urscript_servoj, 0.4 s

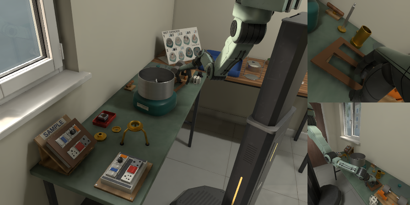R joints 44 35 55 32 -70 -62, 630 -379 870, 1 0 -100, 98 20 1, 42, tips 20 26 148, 31 87 150, 8 87 150, -13 49 80. Torso joints 732. Base. Camera -336 999 1700, 57 -63 -53, -72 -70 5
servoj([0.7743, 0.6109, 0.9630, 0.5650, -1.2281, -1.0790])
rq_move(162)
set_thumb([0.020, 0.026, 0.148])
set_index([0.031, 0.087, 0.150])
set_middle([0.008, 0.087, 0.150])
set_ring([-0.013, 0.049, 0.080])
set_torso([0.732])
set_base([0.000, 0.000, 0.0000])

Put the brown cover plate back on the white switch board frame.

servoj([0.7722, 0.6276, 0.8658, 0.5828, -1.1562, -1.1246])
rq_move(194)
set_thumb([0.020, 0.032, 0.148])
set_index([0.031, 0.078, 0.150])
set_middle([0.008, 0.078, 0.150])
set_ring([-0.013, 0.048, 0.080])
